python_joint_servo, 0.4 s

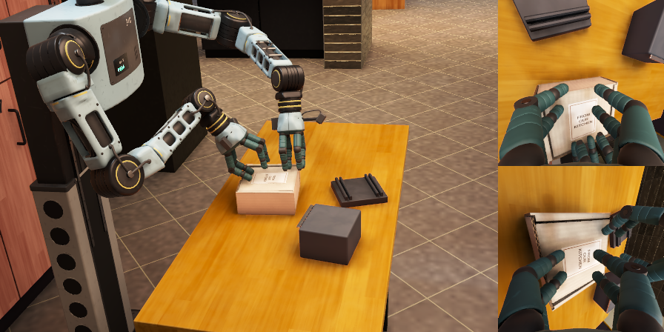R joints 18 9 -64 109 -13 -91 61, 422 24 95, 61 2 -79, 79 3 61, 39, tips 18 -30 132, 19 25 131, -19 25 131, -19 -30 132. L joints 71 30 -91 84 84 -57 143, 516 39 96, 8 -37 -93, 1 -93 37, 35, tips 18 26 131, 19 -25 131, -19 -35 132, -19 25 131. Torso joints 791. Base. Camera 748 -1365 791, -22 87 -44, 98 20 -8
right.servo_j([0.320, 0.161, -1.111, 1.897, -0.226, -1.581, 1.069])
right.gripper.move(0.039)
right.move_thumb(0.018, -0.030, 0.132)
right.move_index(0.019, 0.025, 0.131)
right.move_middle(-0.019, 0.025, 0.131)
right.move_ring(-0.019, -0.030, 0.132)
left.servo_j([1.234, 0.524, -1.597, 1.459, 1.467, -0.991, 2.495])
left.gripper.move(0.035)
left.move_thumb(0.018, 0.026, 0.131)
left.move_index(0.019, -0.025, 0.131)
left.move_middle(-0.019, -0.035, 0.132)
left.move_ring(-0.019, 0.025, 0.131)
torso.move(0.791)
base.move(0.000, 0.000, 0.000)

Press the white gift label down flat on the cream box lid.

right.servo_j([0.317, 0.389, -0.956, 2.147, -0.061, -1.611, 0.965])
right.gripper.move(0.042)
right.move_thumb(0.018, -0.029, 0.131)
right.move_index(0.019, 0.028, 0.131)
right.move_middle(-0.019, 0.028, 0.131)
right.move_ring(-0.019, -0.029, 0.131)
left.servo_j([1.293, 0.837, -1.594, 1.761, 1.500, -1.003, 2.467])
left.gripper.move(0.040)
left.move_thumb(0.018, 0.028, 0.131)
left.move_index(0.019, -0.028, 0.131)
left.move_middle(-0.019, -0.029, 0.131)
left.move_ring(-0.019, 0.028, 0.131)
